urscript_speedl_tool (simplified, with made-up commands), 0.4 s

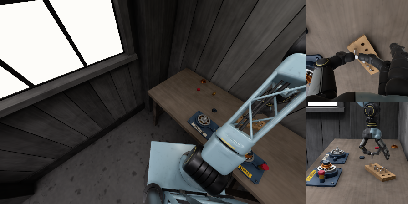R 758 734 393, 0 100 0, 86 0 52, 7, tips 0 -17 157, 30 101 174, 0 13 160, -30 102 173. Base. Camera 1689, 0 81 58, 100 0 0

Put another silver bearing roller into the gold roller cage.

speedl(in_tool([0.130, -0.199, -0.013, 0.00, -0.01, -0.07]), a=5)
rq_move(255)
set_thumb([0.000, 0.000, 0.000])
set_index([0.000, -0.011, 0.005])
set_middle([0.000, 0.000, 0.000])
set_ring([0.000, -0.011, 0.004])
set_base([0.000, 0.000, 0.000])
